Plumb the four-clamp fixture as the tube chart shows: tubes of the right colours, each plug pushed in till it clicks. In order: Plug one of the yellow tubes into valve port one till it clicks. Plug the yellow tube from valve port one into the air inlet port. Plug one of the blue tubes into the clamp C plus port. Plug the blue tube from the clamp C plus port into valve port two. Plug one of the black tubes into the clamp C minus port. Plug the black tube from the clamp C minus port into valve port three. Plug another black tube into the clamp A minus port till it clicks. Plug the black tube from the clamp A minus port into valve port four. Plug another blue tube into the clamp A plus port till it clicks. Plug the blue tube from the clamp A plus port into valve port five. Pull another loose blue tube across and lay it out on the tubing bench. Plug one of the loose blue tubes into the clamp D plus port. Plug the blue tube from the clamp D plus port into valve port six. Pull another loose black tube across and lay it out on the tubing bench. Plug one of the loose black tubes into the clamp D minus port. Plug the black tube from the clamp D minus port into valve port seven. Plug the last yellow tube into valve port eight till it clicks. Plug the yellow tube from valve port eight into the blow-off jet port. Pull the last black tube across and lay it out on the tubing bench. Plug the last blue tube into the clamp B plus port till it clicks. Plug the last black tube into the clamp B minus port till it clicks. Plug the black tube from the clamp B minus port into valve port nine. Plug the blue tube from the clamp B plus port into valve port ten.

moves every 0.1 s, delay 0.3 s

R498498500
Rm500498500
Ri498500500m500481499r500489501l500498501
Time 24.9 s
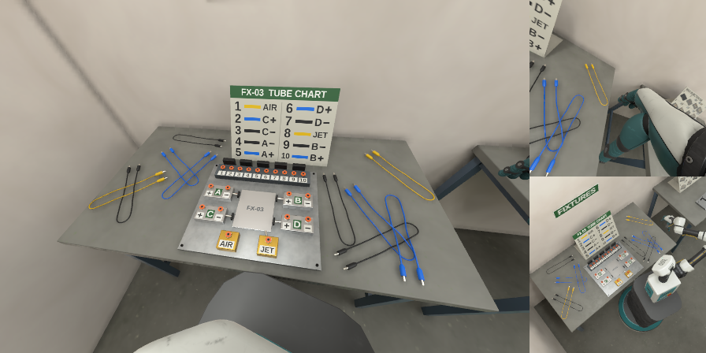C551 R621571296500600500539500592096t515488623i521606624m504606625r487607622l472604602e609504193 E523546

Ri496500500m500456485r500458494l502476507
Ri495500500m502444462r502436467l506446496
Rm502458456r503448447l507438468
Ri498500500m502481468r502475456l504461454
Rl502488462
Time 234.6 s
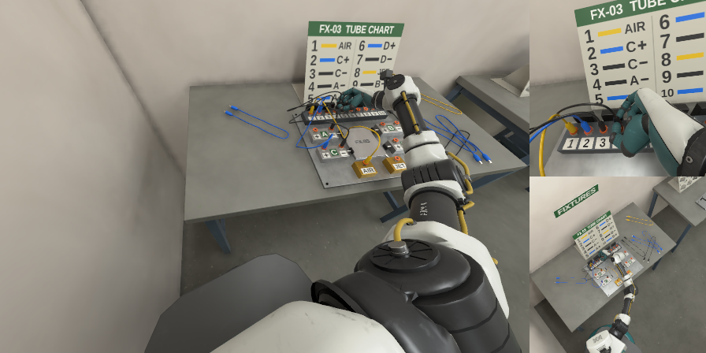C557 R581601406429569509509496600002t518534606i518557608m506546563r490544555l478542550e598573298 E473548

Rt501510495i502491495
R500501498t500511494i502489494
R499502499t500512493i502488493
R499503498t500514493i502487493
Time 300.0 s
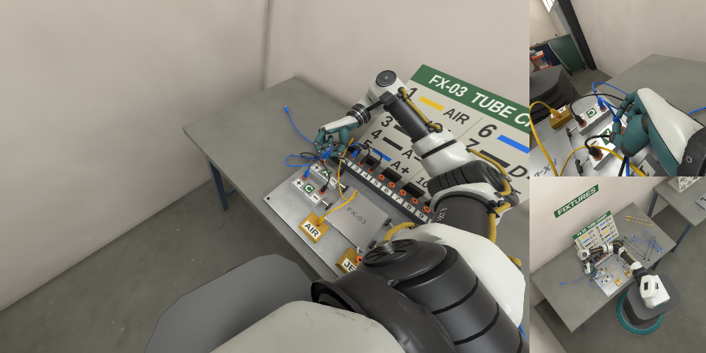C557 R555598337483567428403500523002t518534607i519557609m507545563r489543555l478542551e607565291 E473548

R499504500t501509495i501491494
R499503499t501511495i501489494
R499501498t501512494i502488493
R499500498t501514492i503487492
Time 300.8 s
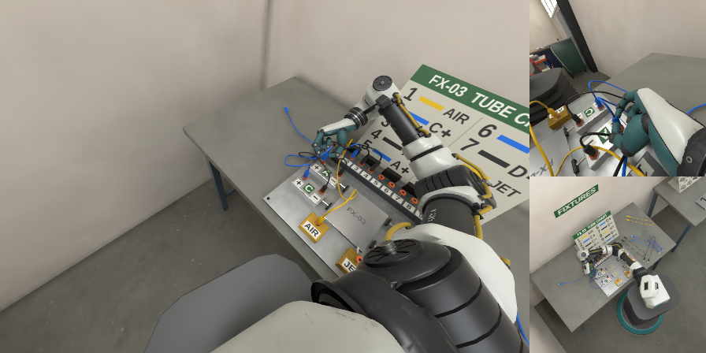C557 R555601338481564425403499524002t518534607i518557608m507545563r489543555l478542551e604571292 E473548

R500501499
R500502498
R500502498
R500498499
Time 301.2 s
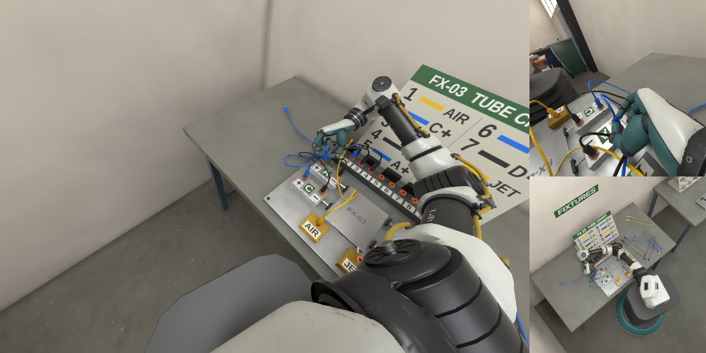C557 R555602338481564425403499524002t519534607i518557608m507545563r489543555l478542551e604571292 E473548

R500498499
hold
hold
hold
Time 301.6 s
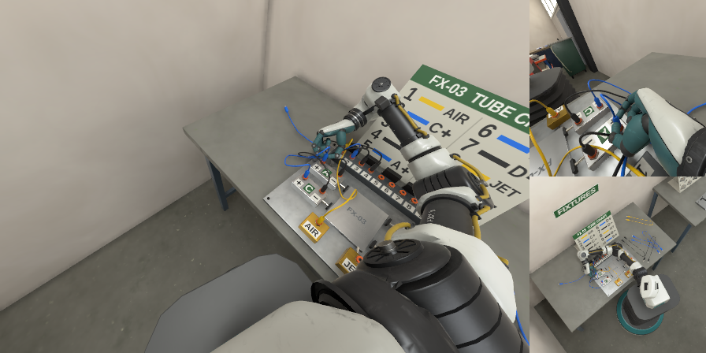C557 R555602338481564425403499524002t519534607i518557608m507545563r489543555l478542551e604572292 E473548

hold
Ri503487492
Rt500511494i502490494
Rt500508496i502493496
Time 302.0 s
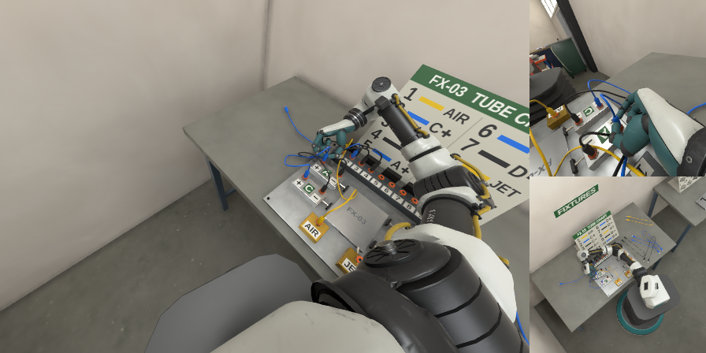C557 R555602338481564425403499524002t519534607i518557608m507545563r489543555l478542551e604571292 E473548

R500499498t500511494i502490494r500500501
R500501498t500513493i502489493
R500503498t500515492i502487492
R501506498t501517490i503485490
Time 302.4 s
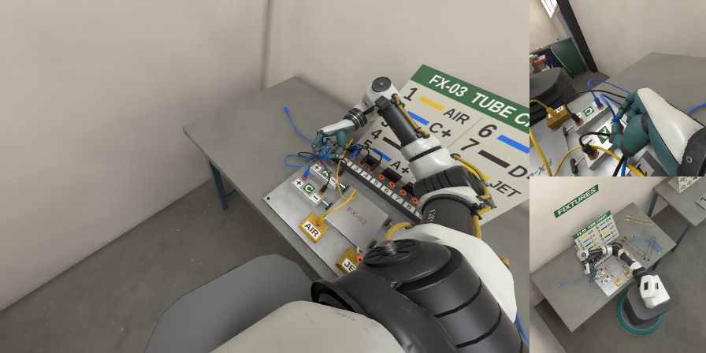C557 R555602338481564425403499524002t519534607i519557608m507545563r489543556l478542551e604571292 E473548

R501507499t501519488i504483488r500500499
R500508499t501521487i503481487
R500507499t501523485i503479485
R500506499t501524484i505478484
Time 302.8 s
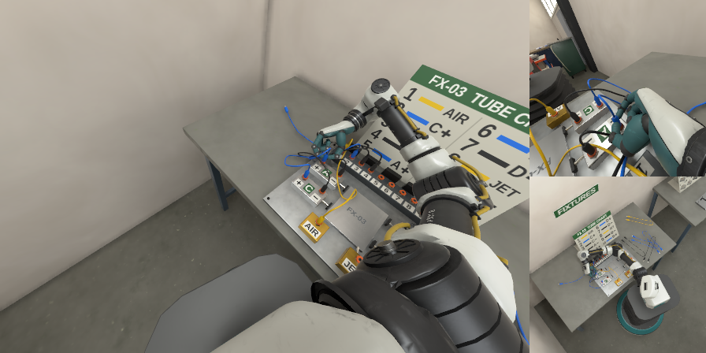C557 R555603338481564426403499524002t519534607i520557608m507545563r490543556l478542551e604572292 E473548

R500505498
R500504498
hold
hold
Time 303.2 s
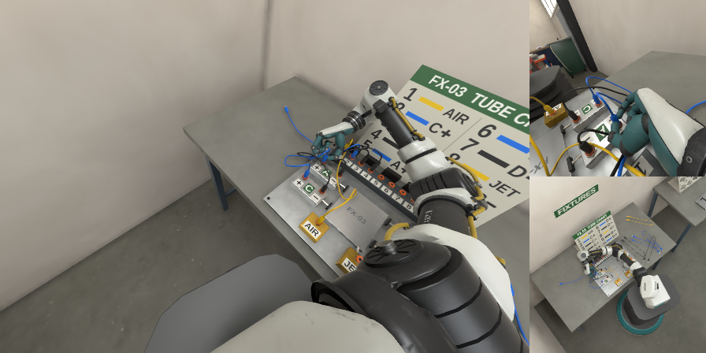C557 R555605338481564426403499524002t521534607i519556608m507545563r490543556l478542551e603573292 E473548

R500501498t500524485i505479485
R500498498500500501500t499518489i503485490m500500503r500499502l500499501
Rt497506497i501497497m500499506r500498506l501498505
R499497498501500500500t496498500i499505499m499499510r500497507l501497506
R499494497505498499500t496497500i499506499m499499508r500499507l501498507
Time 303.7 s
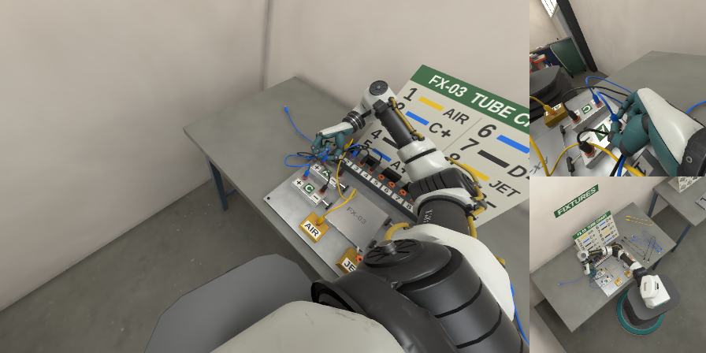C557 R555605338481564426403499524001t521534607i519557608m507545563r490543556l478542551e603573292 E473548

R498490497510495498500t497497500i499506500m500500502
R499489497513494498500t498498499i500503500m500500502r500500502l500500502
R499489498514494498500i500500501r500500502l500500501
R499489497514494498500
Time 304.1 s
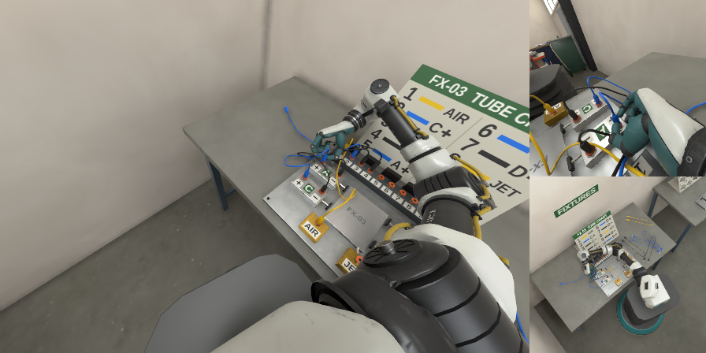C557 R555603338484569430402498520006t518532607i518562607m506543573r490540564l479539559e605570291 E473548

R499489497513494498500i500499500
R499489497513494497500
R499490497513495498500t501500501
R499493497508497499500
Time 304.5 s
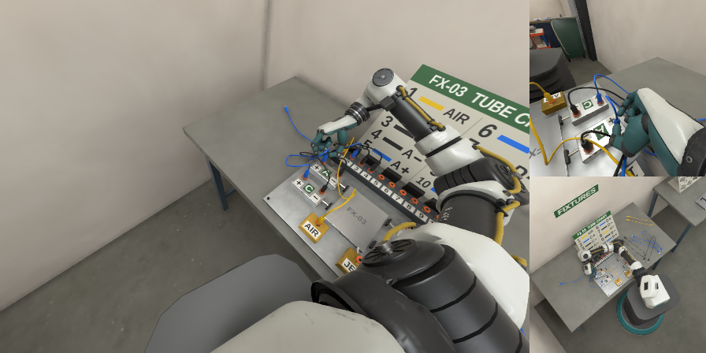C557 R555600338491581442401498512006t517531606i518563608m506543574r490540566l478539560e608563290 E473548

hold
R499498499501500500500
hold
hold
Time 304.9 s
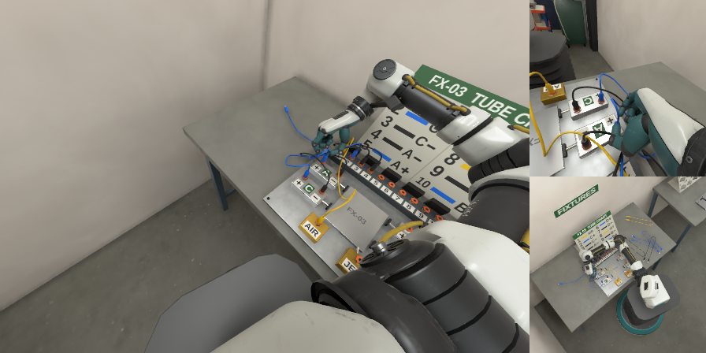C557 R555598338497588453400500506006t517531607i518562608m506543574r490540566l478539560e611548289 E473548

hold
R500499499t500505499i500495500
hold
Rt500504500
Rt500502500i501495500
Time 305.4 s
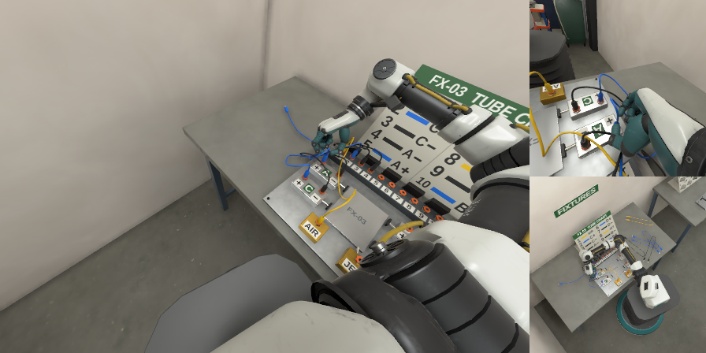C557 R555598338497588453400500506006t517531607i518562608m506543574r490540566l478539560e611547289 E473548

Ri501495500
R499499498t500497500i501495500
Rt500496500i500495499
R500499499i500495499
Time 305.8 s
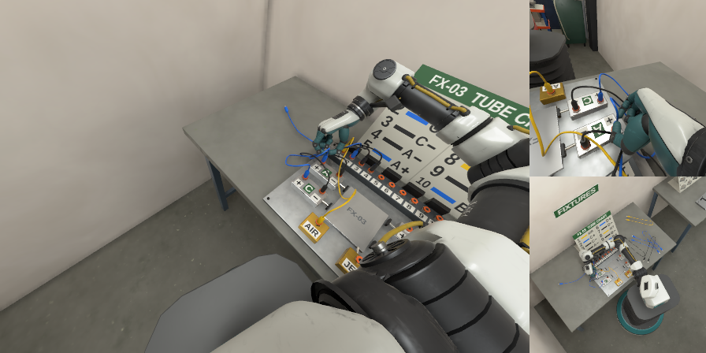C557 R555598338497588453400500506000t518536606i519556608m506543574r490540566l478539560e611548289 E473548

R500500499i500496499
R500500498t500501500i500499500
R500501498t501510496i502493495m500500499r500500498l500501499
R500502498t502518491i503486490m500500497r500500497l501500497
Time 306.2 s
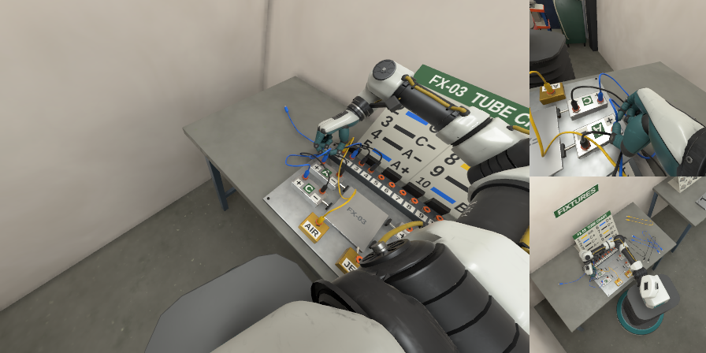C557 R555598338497588453400500506000t517533606i519551608m506543574r490540566l478539560e611549289 E473548

R500503498t503522486i505481485
R500504498t502519489i504484488m500500497r500500497l501501497
R500506498t501516491i503486490m500500497r500500497l501501497
R499507499t501513494i503488493m500500497
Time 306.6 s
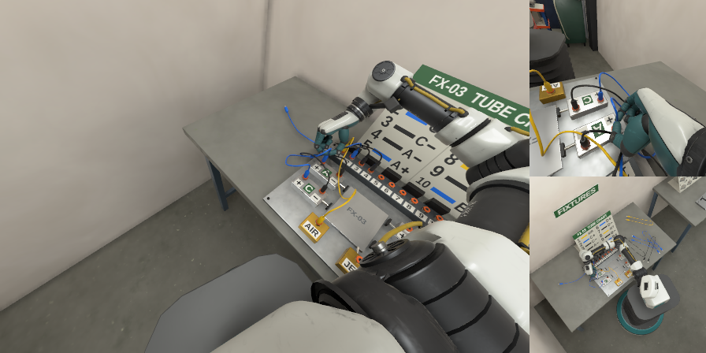C557 R555599338497588453400500506000t518536605i520549606m506543572r490540564l479539558e611549289 E473548

R499507499t500510496i502491495m500500497r500501497l500500498
R499507499t500507497i501494497m500501498l500501499
Rt500505499i501496499m500501500r500501500
Rt500504499m500500502r500500502l500500502
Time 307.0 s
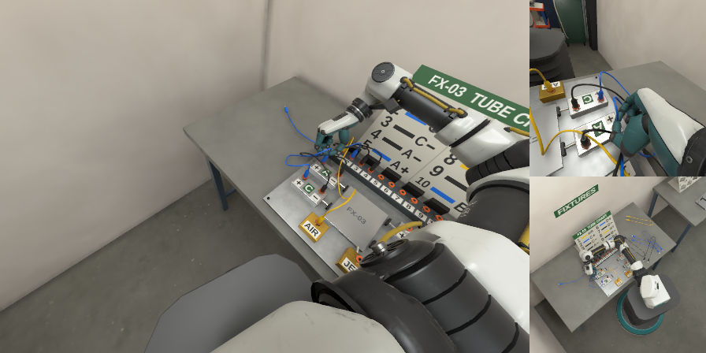C557 R555600338497589454400500506000t518536605i520549606m506543568r490540561l479540555e611551289 E473548

Ri500496499
Rm500500502r500500502l500499502
hold
hold
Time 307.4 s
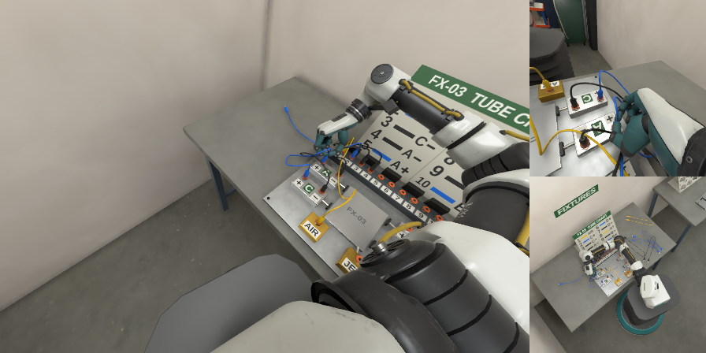C557 R555600339497589454400500506000t518535605i521549606m506544568r490541561l479540555e611551289 E473548

R500500498t500504499i500496499m500500501
R500497498t500501500i500501500m500500502r500499501l500500501
R500496498t500496501i499510501m500499503r500500502l500500502
Rt499493501i498514501m500499503r500500502
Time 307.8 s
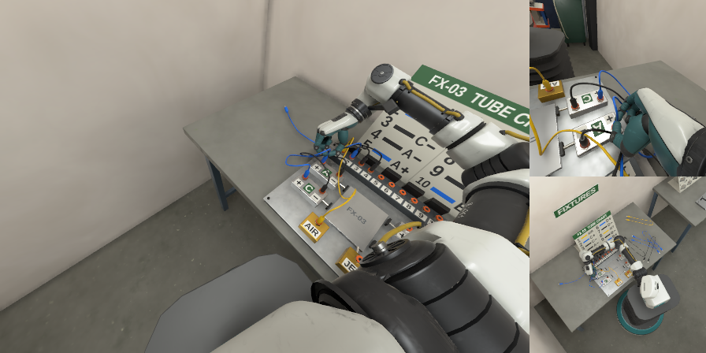C557 R555600338497589454400500506000t518535605i520550606m506544570r490541562l478540556e611551289 E473548

R500497498t500493501i498514501m500500502r500500502l500500502
R500496499t500496500i499507500m500500502r500500502
R500489504
R499482510501500501500r500500501
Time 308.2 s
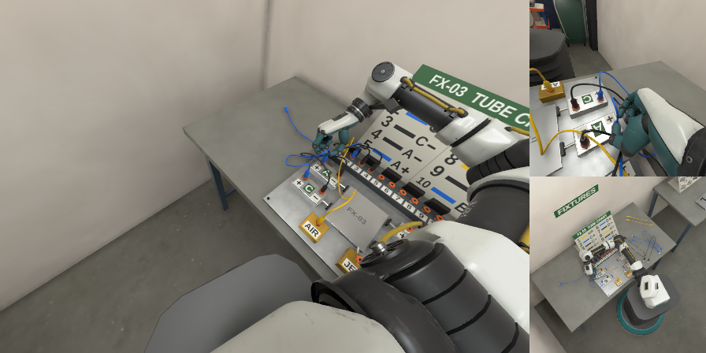C557 R555599338497588453400500506008t517530606i518563608m506543573r490541564l478540558e611548289 E473548

R498471517505498504500
R496463522510495507500
R492461524516491510500
R487467524520489512500
